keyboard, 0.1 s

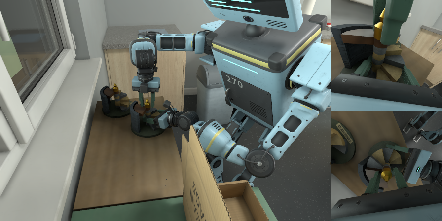R -81 513 810, 1 100 0, 99 -1 -15, 38. L -71 593 831, -79 27 55, 58 0 82, 72. Base. Camera 639, 0 56 83, 100 0 0

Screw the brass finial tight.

R> x38 L> x10
